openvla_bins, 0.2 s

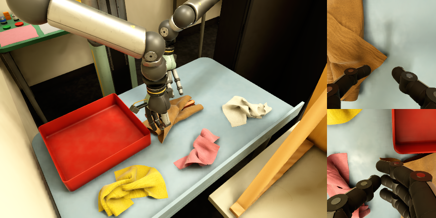R -12 56 796, 7 76 65, -59 -49 63, 0, tips 0 -9 144, 23 2 146, 0 5 147, -23 3 146. L -6 -103 968, -11 82 56, -58 -51 63, 29, tips 0 24 145, 23 -101 131, 0 -22 147, -23 -100 131. Base. Camera 714, -2 -71 -70

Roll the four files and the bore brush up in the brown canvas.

128 128 128 128 128 128 0 128 128 128 128 128 128 128 128 128 128 128 128 136 116 121 128 127 127 90 128 131 128 128 128 128 128 126 128 128 128 128 128 128 128
